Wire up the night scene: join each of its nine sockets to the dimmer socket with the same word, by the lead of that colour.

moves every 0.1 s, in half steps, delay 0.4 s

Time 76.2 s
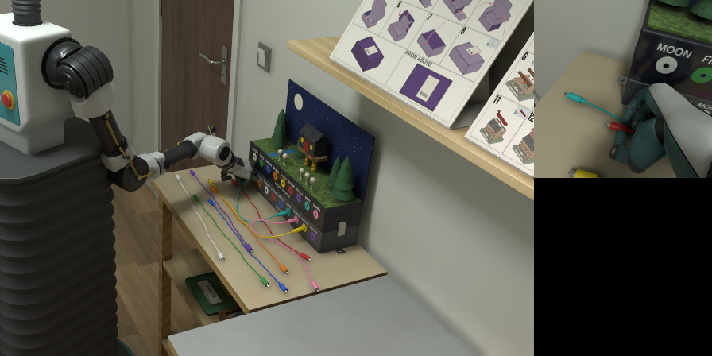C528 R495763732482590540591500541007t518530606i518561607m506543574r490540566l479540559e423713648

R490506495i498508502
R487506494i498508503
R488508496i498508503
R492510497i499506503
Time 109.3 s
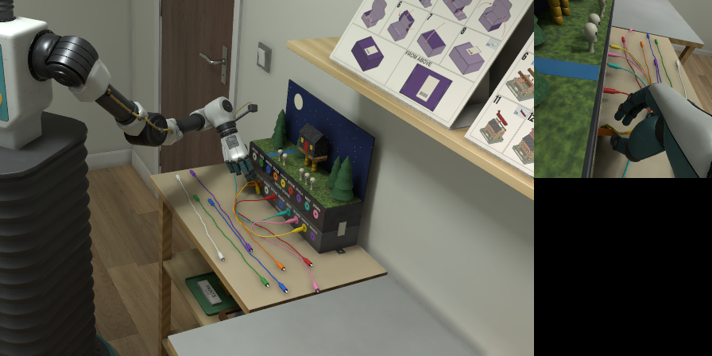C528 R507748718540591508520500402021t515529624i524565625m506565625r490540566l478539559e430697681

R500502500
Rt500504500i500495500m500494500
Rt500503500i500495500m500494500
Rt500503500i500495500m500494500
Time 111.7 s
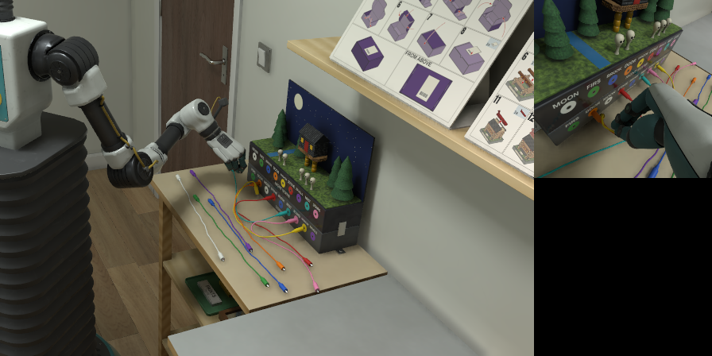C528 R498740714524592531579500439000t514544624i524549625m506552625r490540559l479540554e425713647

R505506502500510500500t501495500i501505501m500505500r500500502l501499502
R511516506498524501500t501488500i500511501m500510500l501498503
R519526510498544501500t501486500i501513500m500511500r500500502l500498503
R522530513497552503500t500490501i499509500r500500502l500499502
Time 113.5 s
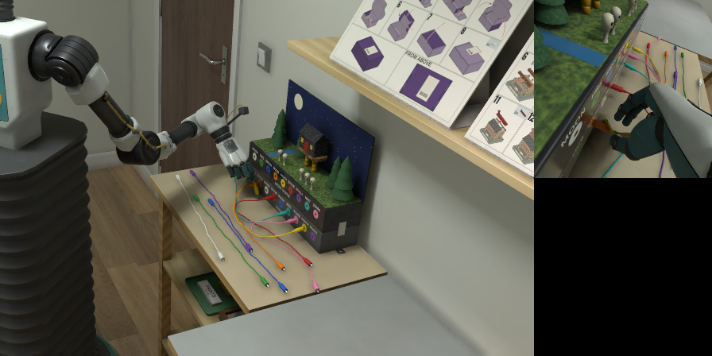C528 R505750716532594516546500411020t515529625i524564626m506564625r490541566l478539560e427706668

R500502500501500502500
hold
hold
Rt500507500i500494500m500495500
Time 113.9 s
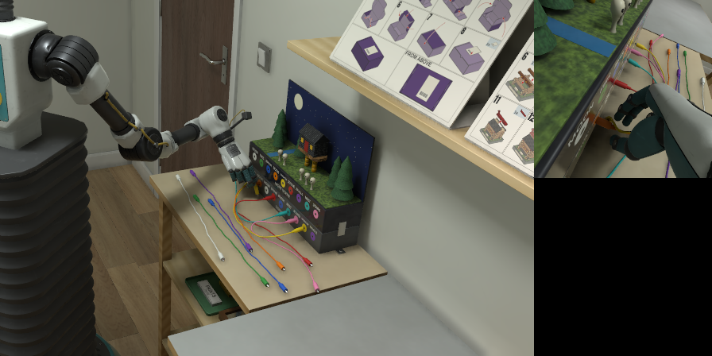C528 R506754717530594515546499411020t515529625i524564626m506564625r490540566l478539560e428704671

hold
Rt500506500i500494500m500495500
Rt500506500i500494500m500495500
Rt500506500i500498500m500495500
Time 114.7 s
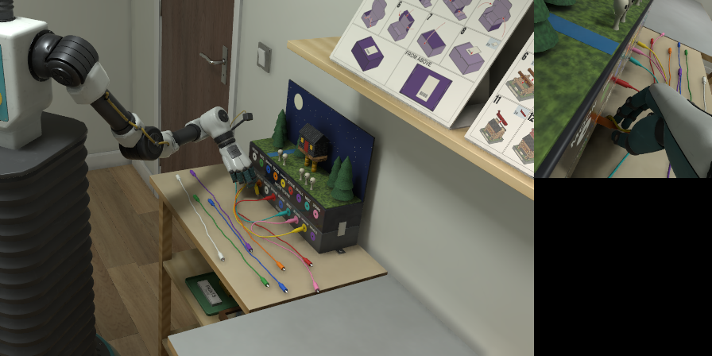C528 R506755717529595515546500411007t515536625i524558626m506558625r490540566l478539560e429704671

R499472496t500502499i500496499m500497499
R499464496499496498500t500510497i499492498m499494497r500500499l501500499
R493462494499490498500t501512496i499492498m499494497r500500498l501500498
R491462493500484500500t501512496m499494497r500500497l500500497
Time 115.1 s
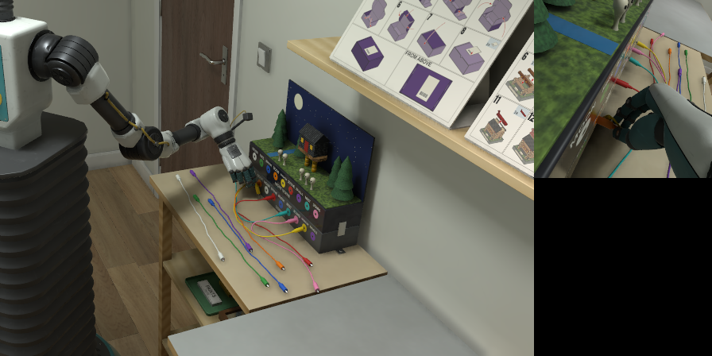C528 R506754717529595515546500411000t515541625i524558626m506555626r490540566l478539560e429704671

R491466493500482500500t501512495i499495498m500493496r500500497
R491474493500486500500t501513495i498495498r500500497l500500498
R490482495500490500500t502514495i498495498m499492496l501501498
R492486497500494500500t502514495i498495498r500501498l501501498
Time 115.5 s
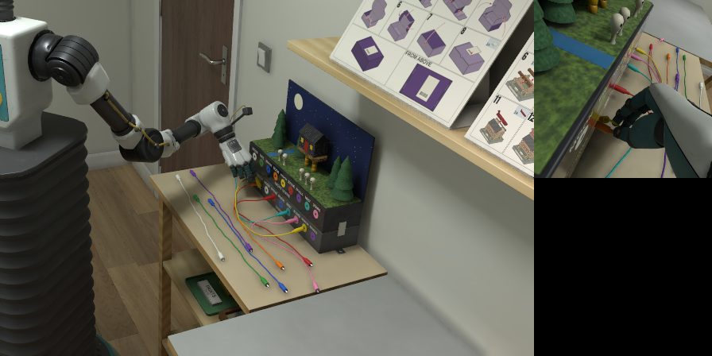C528 R506749716529595515548500412000t515543625i524554625m506553626r490540565l479539559e429705669

Rt502514494i499494497m499492496r500501498l500501498
Rt502515494m500491496r500501498l500501498
Rt502516493i499493497m500490495r500501498
Rt502517493l500500498
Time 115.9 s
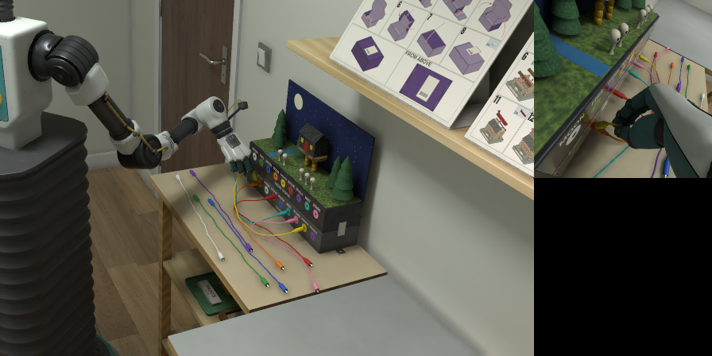C528 R505744715527595518557500418000t514545624i523553625m507552625r490540561l479540556e429707664

Rt502518492i498492497m498489494r500501498
Rt502519492i497491497l500500499
Rl500501499
R494496500500496500500t502519491r499501499
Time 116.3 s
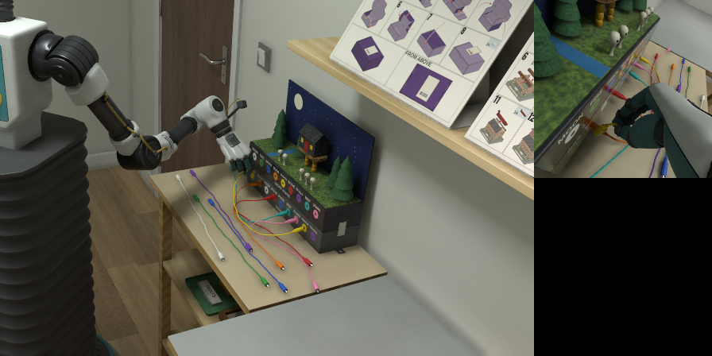C528 R504743715527595518558500418000t516546624i524553625m507553626r490541559l478541553e429708663

R484496502500488500500
R472498504500476500500
R457500506502458499500m499489494r500501499
R451502506502444499500
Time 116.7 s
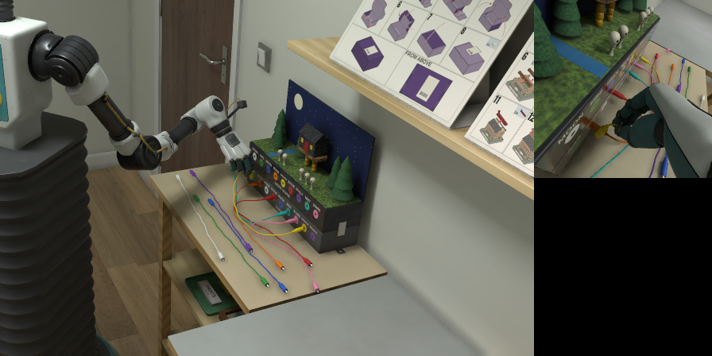C528 R504743715527595518558500418000t515546624i523553625m506553626r490542557l478541552e429708663

R449504507500436500500
R453506507500434500500
R460514507500432500500
R470524505502434499500
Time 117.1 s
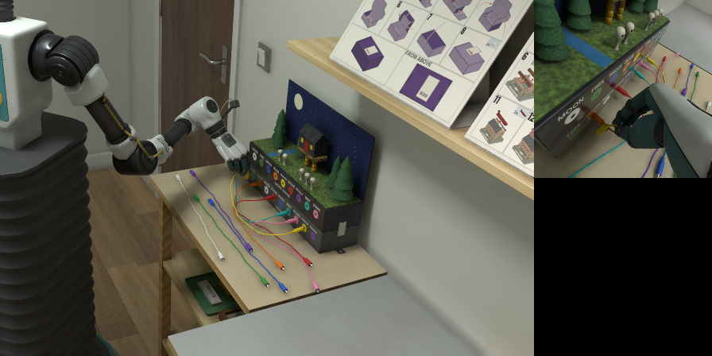C528 R500744716523595523570500428000t515546624i523552625m506552626r490543556l478542551e425711658

R480532503502434499500
R489540500500434500500
R497544493500434500500
R503544486500438500500
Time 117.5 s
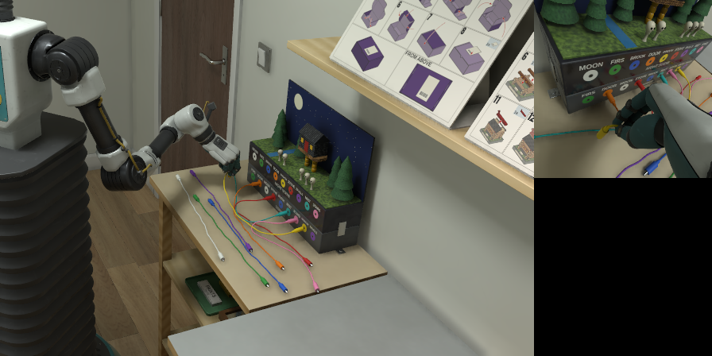C528 R490746718511595530594500466000t514546623i523553625m505552626r490543556l478542551e421715643

R507540480500446500500
R509530479500458500500
R509520484502472499500
R506510489502484499500
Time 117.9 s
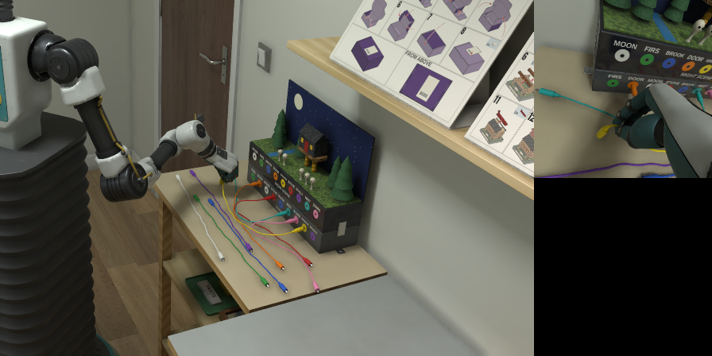C528 R487754718497595532600500510000t514546623i523553625m505552626r490543556l478542551e425713629

R502504493500492500500
hold
hold
hold
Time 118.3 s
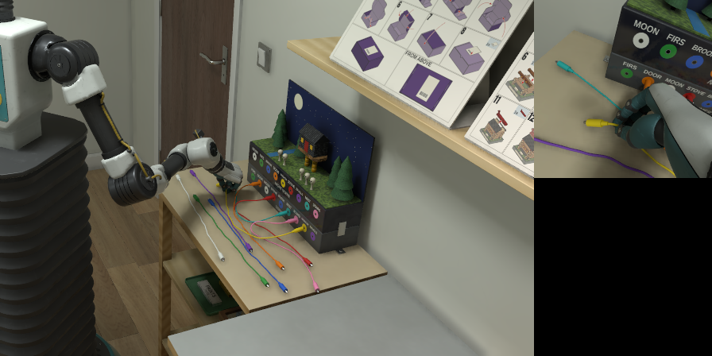C528 R489761714488595530592500540000t514546623i523553625m505552626r490543556l478542551e431708620

hold
hold
R499498503
hold
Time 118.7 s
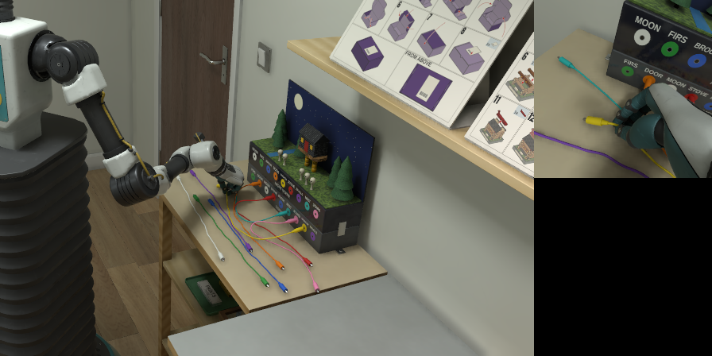C528 R489761713486595529590500543000t514546623i523553625m505552626r490543556l478542551e433707619

R499498503t503518492
Rt502512495i499494497m501492496
Rt502507497i500496498m501494497
hold
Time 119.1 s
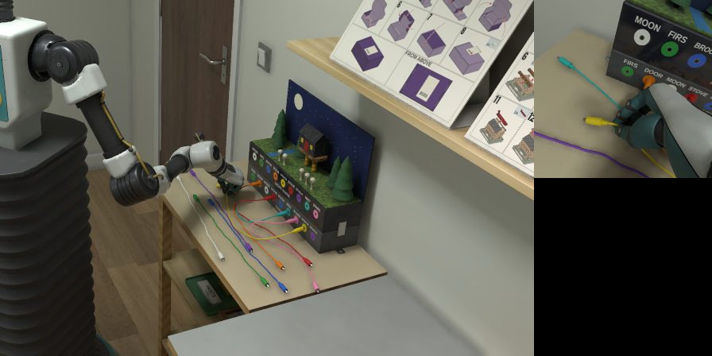C528 R489762713486595530590500543000t514546623i523553625m505552626r490543556l478542551e433707619

hold
Ri499497499
R498498501t501503499i499500500m500497498r500499501l501499501
Rt500493501i500506501m500505500r500498503l501498503
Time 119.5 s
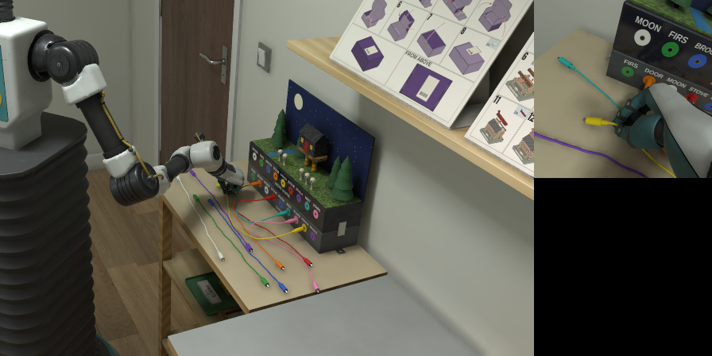C528 R489762714486595529590500543000t515546623i523553625m506553626r490543556l478542551e432707619

Rt500484501i500512501m500512500r500497507l500499505
Rt500483501i500511500m500513500r500499505l501498507
Rt500489500
Rr500500502
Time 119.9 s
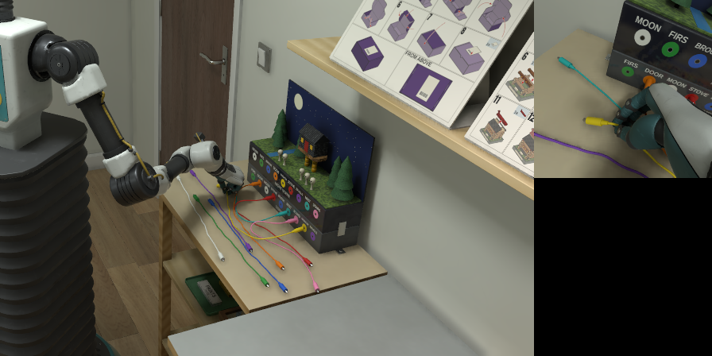C528 R489762714486595530590500543000t515546623i523553625m506553625r490542557l478541552e432707619

Rt500499500r500500502l500500501
R498496501m500499500r500500502
R498482501m500499500r500500502
R498462501
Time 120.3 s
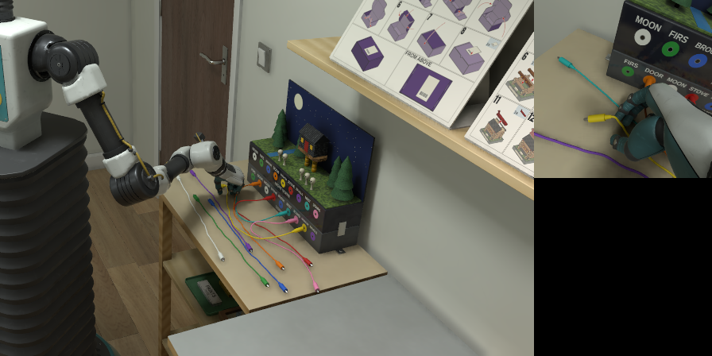C528 R489762714486595530590500543021t515529624i523565625m506566625r490541563l479539559e432707619

R498442501
R498434501
R498442501
R498456501
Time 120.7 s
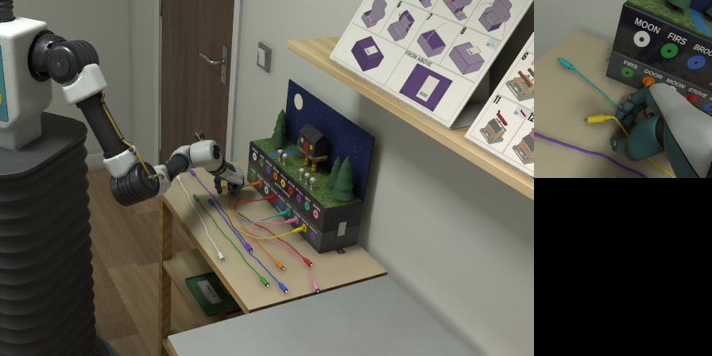C528 R489760714487595530590500543022t515528624i523566625m506565625r490540565l479539559e433707619

R496474501
hold
hold
hold
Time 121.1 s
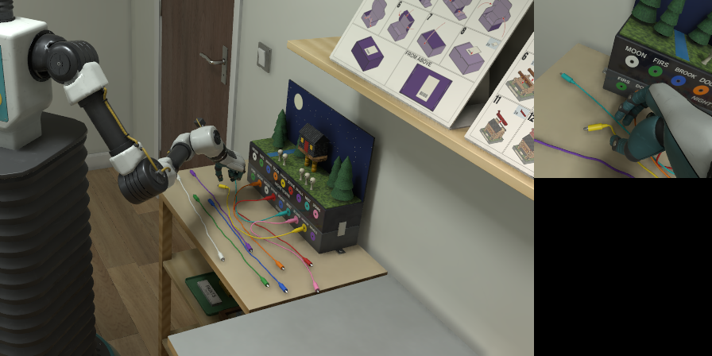C528 R489749714487595530590499543022t515528624i523566625m506565625r490540566l479539559e438702615

Rt500499500i500501500
Rt500493501i500509502m500495496
Rt499479502i497523502m499482481
Rt500468500i496533499m499481465
Rt500468497i494529496m500488461
Ri494517497m501496474
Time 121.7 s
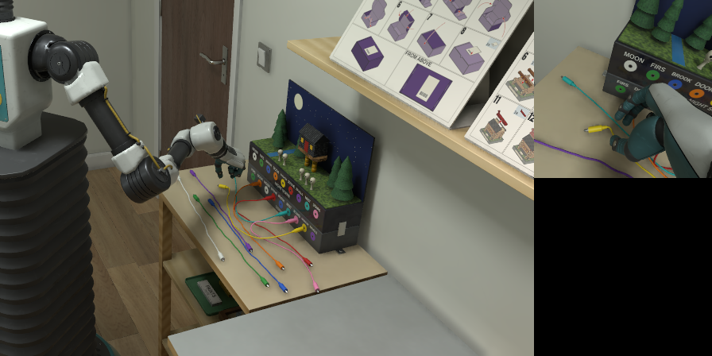C528 R489747714486595529590500543023t515528624i523566625m506565625r490540566l479539559e440701614

Rm501498489
Rm501499494
hold
hold
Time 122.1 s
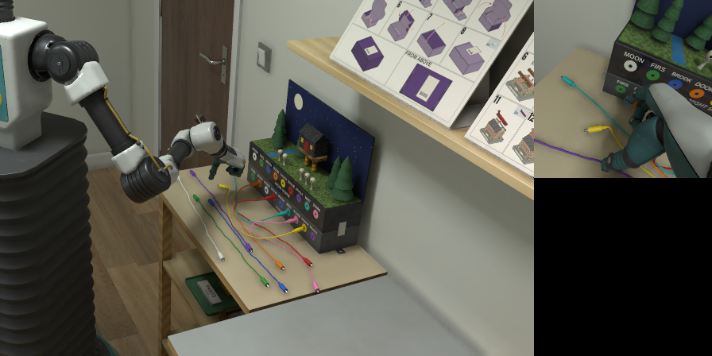C528 R489747714486595530590500543065t515493624i518602625m505544584r490540566l479539559e440701614

hold
hold
hold
hold
hold
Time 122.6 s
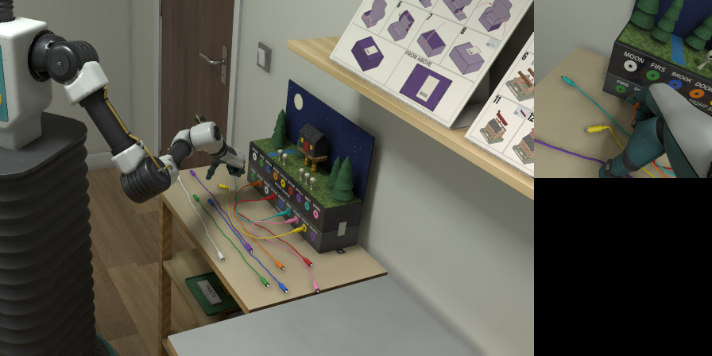C528 R489747714486595530590500543071t515488623i515604624m507543575r490540566l479539559e440701614

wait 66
R494498507t500515501i500491501
R485498512t501517499i500488501
R476500520t500515495i500487499
R468500527501500502500t500512488i500488490
R465502531t501511485i501487482
R463502531503498501500t501512488i501490485
R462502530504498500500t501513494i501490493
R464502529505498502500t501508498i501489499
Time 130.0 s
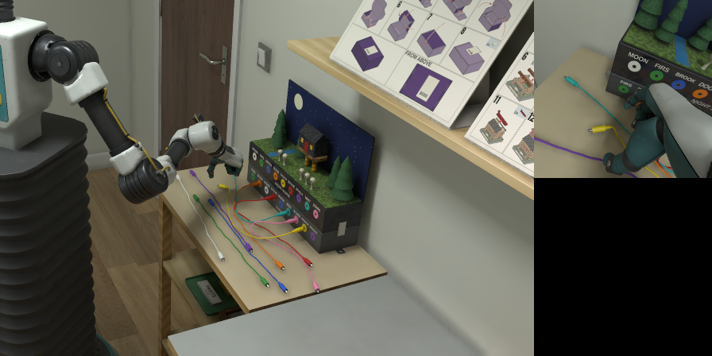C528 R487747716486595530590500543047t515505622i515592625m507543575r490540566l479539559e438703617

R464502529505498502500t501503500i501492500
R464502529505498502500t501505500i501495500
R462504530505498502500t499497500i500498499m500500499
R462506530505498502500t500502498i501494497m500500497r500500498l500500498
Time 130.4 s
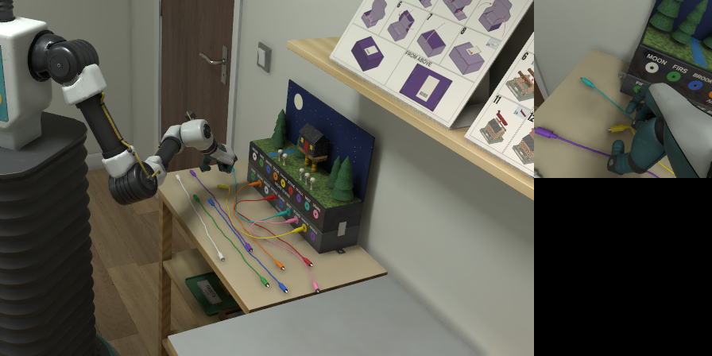C528 R480748722485594531590500543024t516520607i516576608m507543575r490540566l479539559e430709623

R464508529505498502500t500502500i500499500m499500500r500500501l501500500
R467508530505498502500i500500501r500500501l500500501
R467512530505498502500t500501500i500499501m500500501r500500501l500500501
R468516529503498503500t500505498i501494498m500500498r500500498l500501498
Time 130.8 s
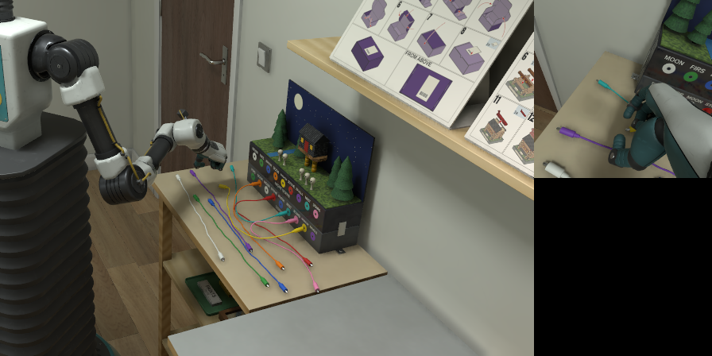C528 R473749728483593534589500545015t517525607i517567608m507543575r490540566l479539559e423714628

R470520527503498503500t500501500i500501500m500501500r500499500l501500500
R473524525r500500501
R478524521503500501500i499503501l500500501
R483522517m500500501
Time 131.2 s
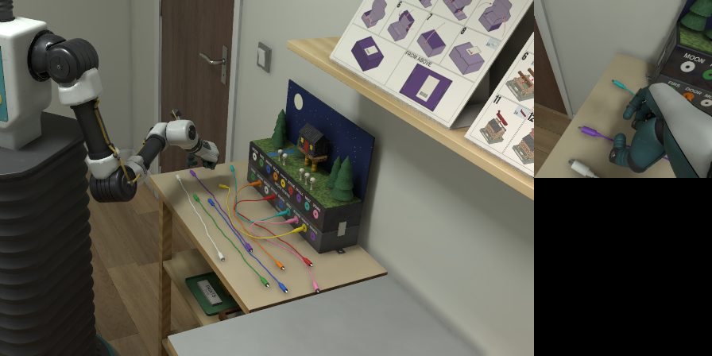C528 R466751734481591537589500546012t517527606i518565608m506543574r490540566l478539560e416717633

R491516510
R494510507
R497504503
hold
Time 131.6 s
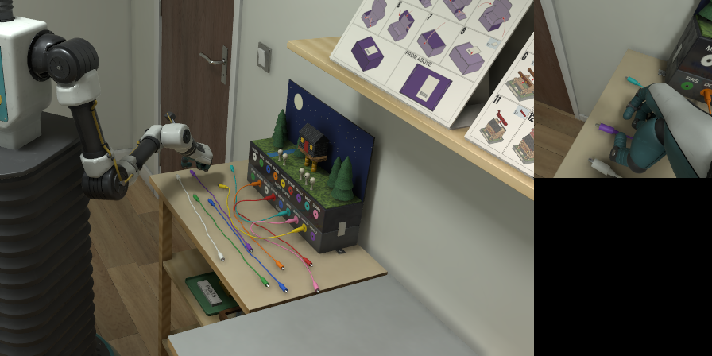C528 R461756739479590538589500547011t517528606i518565607m506544574r490540566l479539560e410718638

hold
hold
hold
hold
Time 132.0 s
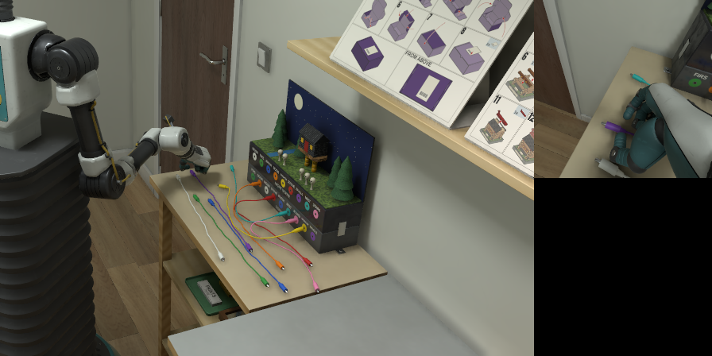C528 R460759740479590539589500546011t517528606i517565608m506544574r490540566l478539560e408718640

R499498498
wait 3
R500508511
R501520519
R500530522500498500500
R499532515
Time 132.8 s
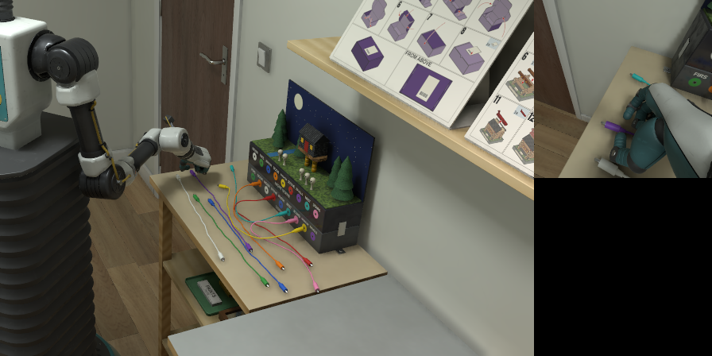C528 R460759740479590539589500546011t517528606i517565608m506544574r490540566l478539560e408718640

R498528507
R499520503
R500508500
hold
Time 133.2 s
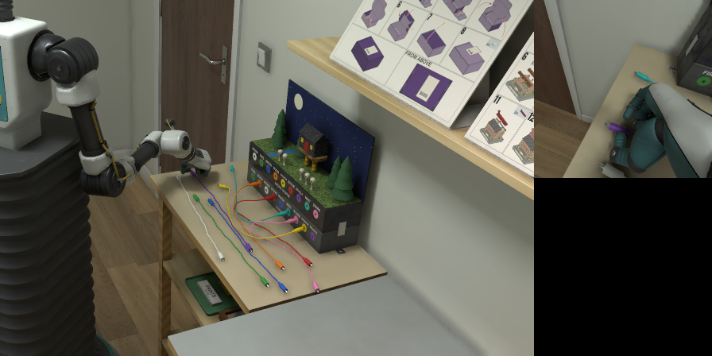C528 R461764743479590539588500547011t517528606i517565608m506544574r490540566l478539560e408718643

hold
Rt500505500i501495500
hold
Ri501495500
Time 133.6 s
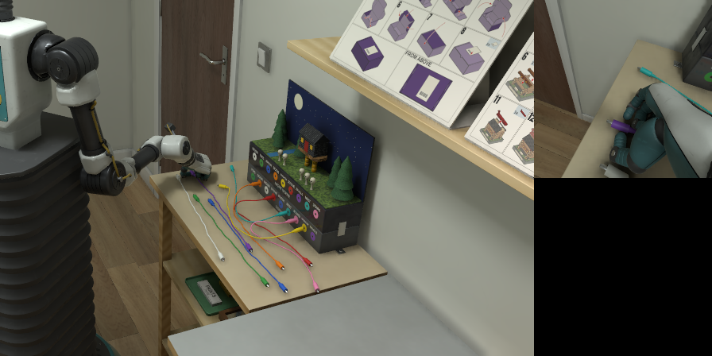C528 R461767744479590539588500547011t517528606i517565608m506544574r490540566l478539560e408718645

Ri500495500
Ri500495500
Rt499502500i500495500
Rt499500500i500499500
Rt500503498i501497498m500500499r500500499l500500499
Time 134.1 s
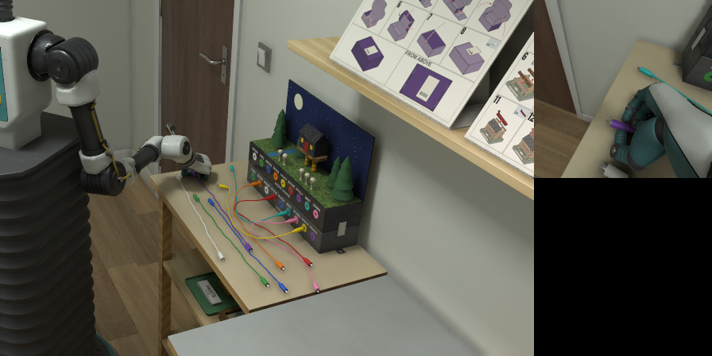C528 R461767744479590539588500547005t518532606i518561608m506544574r490540566l478539560e408718645

Rt501507496i502493496m500500497r500500497l501500497
Rt501511495i502490494
Rt501506498i501494497m500500497r500500497l501501497
Rt500504499i500496499m500500497r500500497
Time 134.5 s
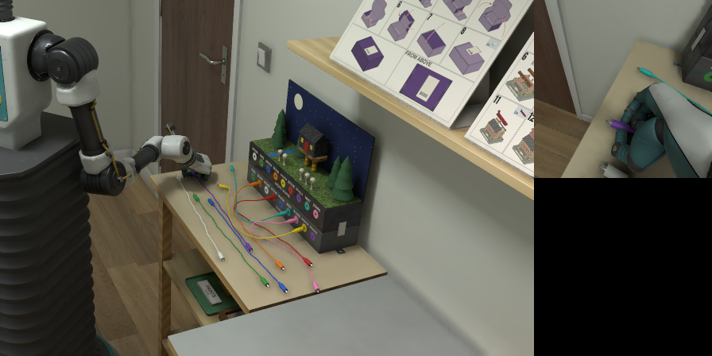C528 R461767744479590539588500547002t518533606i518557608m506544574r490540566l478539560e408718645

Rm500500497r500500497l500500498
Rt500505498i500495498m500500497r500500497l500500498
Rt501506497i501494497m500500497r500500497l500500498
Rt501507497i501492496m500500497l500501498
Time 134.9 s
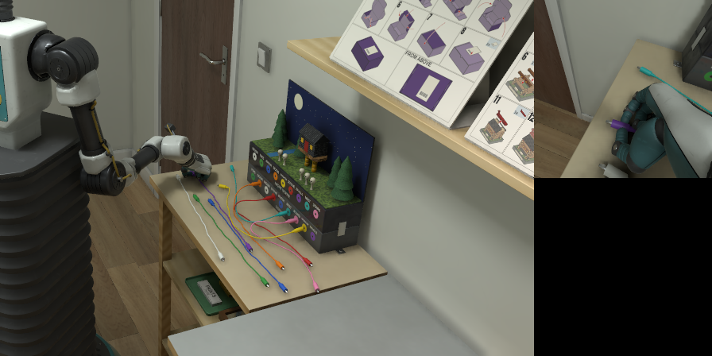C528 R461767744479590539588500547000t518535605i519556607m506544571r490540563l479540556e408718644

R499488498t501509496i502491495m500500497r500501498l500501498
R503466492t501510495i502490494m500500497r500501498l500501498
R515438479500504500500t501509495i502491495m500501498
R531416458500510500500t500505497i500495497m500501498r499501499l500501499
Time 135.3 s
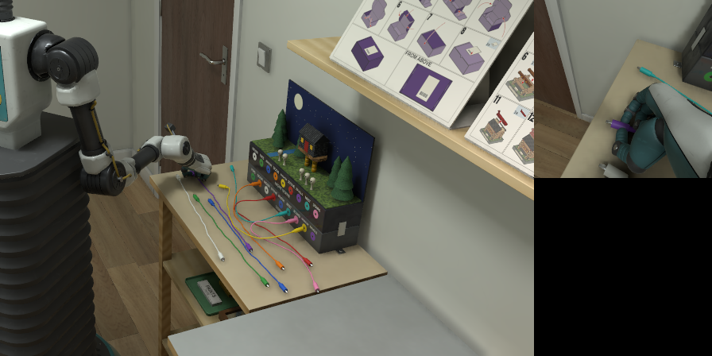C528 R461767744479590539588500547000t518535606i519556608m506544567r490540559l479540554e408718644

R549420434500522500500t501504498i500496498
R563444413500532500500t501505498i500495498r500501499
R571472402498542501500t501506497i501494497r500502499
R574488398498548501500t500507497i501493496
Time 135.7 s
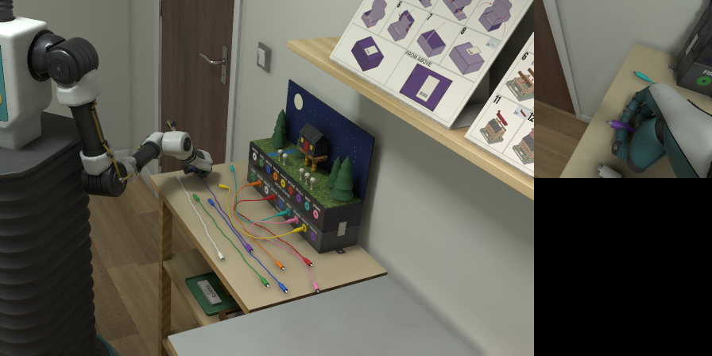C528 R462762742479590539589500546000t518535606i520556607m506544564r490541557l478541551e409718642

R577496400497552499500t501508496i502492495
R576498398496554500500t501510495i502491494
R575498400498558501500t502511495i502490494
R575496400498560501500
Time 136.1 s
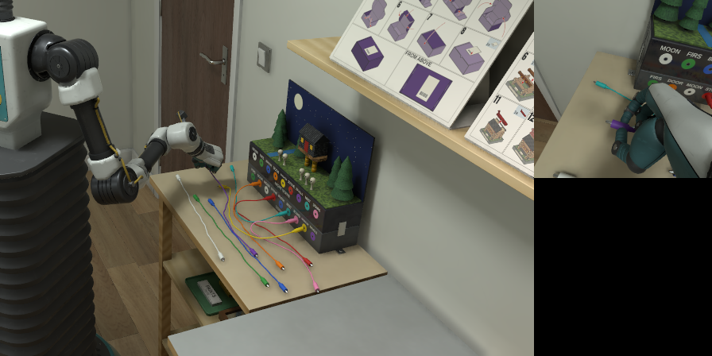C528 R474750726487590542596501528001t518535606i519556608m506545562r490542556l478542551e420715627

R577498400498562501500t501512494i500488493
R577498400496562500500t502512494
R575498400496560501500
R575498400496560501500
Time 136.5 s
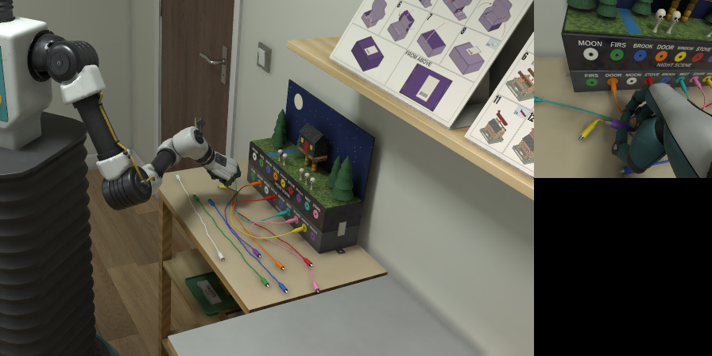C528 R490750706502591542600501492001t518535606i521556608m506545562r490543556l478542551e430707614

R577496400497558499500t504510495i497491495
R575498400497554499500t504511494i497490494
R577496400498550501500i497491494
R577496400498546501500t503509495i498492495
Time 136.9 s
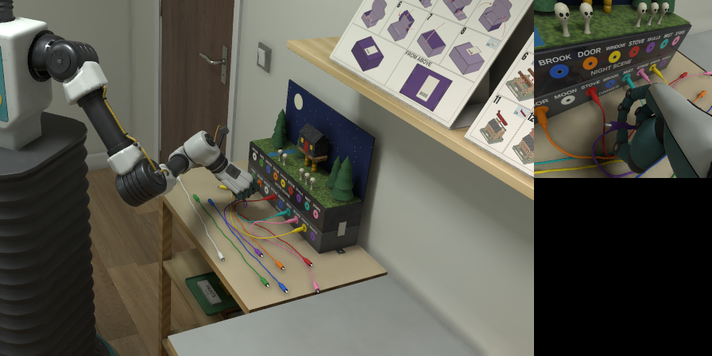C528 R505750685518591537588501453000t517535606i524554607m506545562r490543556l478542551e440698607

R580498403498540501500t502508496i500493496
R579504405498530501500t502507497i499494497
R579514420497518499500t501506497i500495497
R569530450497508499500t501507497i501493496
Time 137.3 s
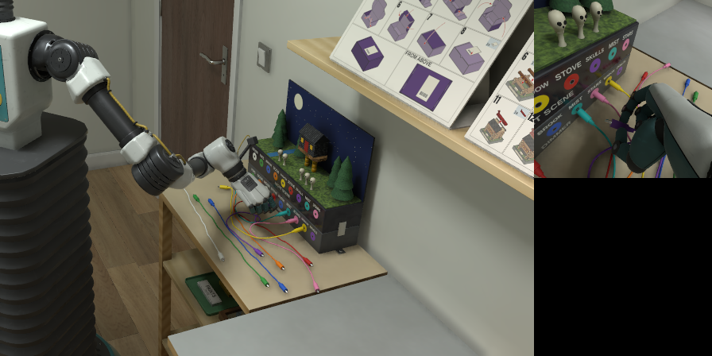C528 R521750664530592526565501424000t519535606i520555608m506545562r490543556l478542551e450686604

R550540479t500508496
R530536499t500509496i502491495
R514524508t501511495i502490494
Rt501512494i502489493
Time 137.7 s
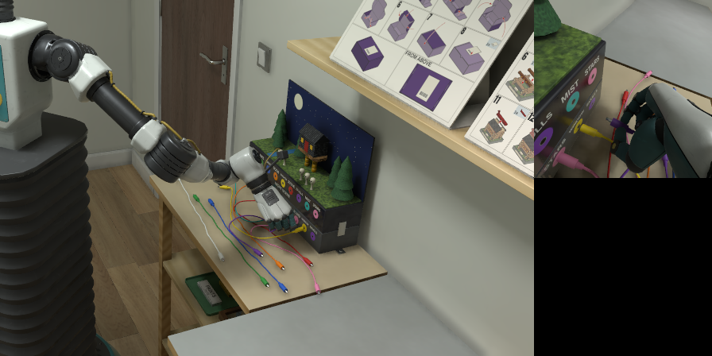C528 R537752645535592519547500412001t520535606i519556608m506545562r490543556l478542551e456679604

Rt500508497i500492495
Rt500505498i499494497
Ri501495497
hold
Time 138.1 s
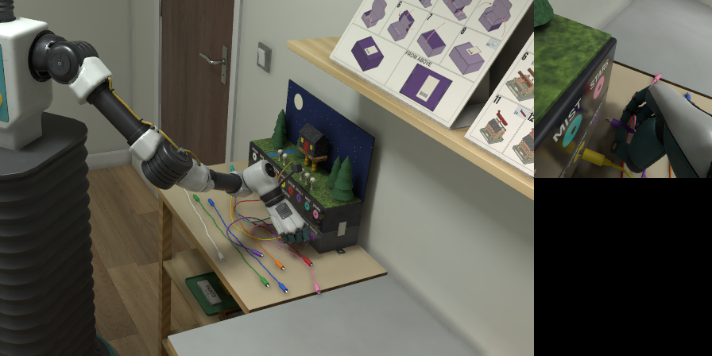C528 R545759642535592518546500411000t520535606i520556608m506545562r490543556l478542551e453688613

hold
hold
R497496503
hold
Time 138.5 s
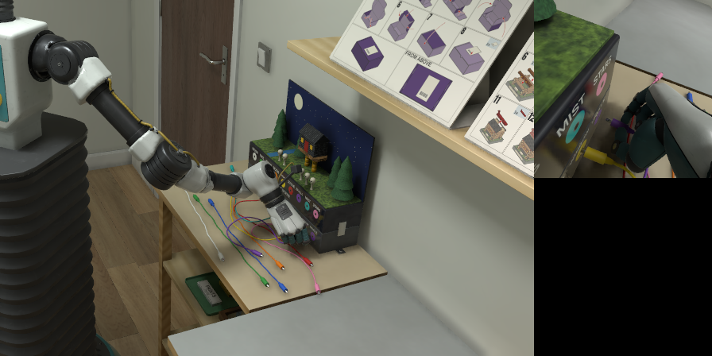C528 R545760643535592518546500411000t519535606i518556608m506545562r490543556l478542551e453689613

hold
hold
R503496501502494499500
R508496503501488497500
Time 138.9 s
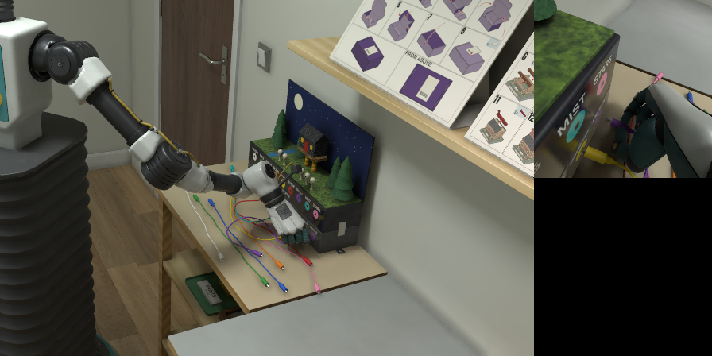C528 R545760643535592518546500411000t519535606i518556608m506545562r490543556l478542551e453689614

R508496503501490497500
R508496505
R507496506
R507496506
R504496505
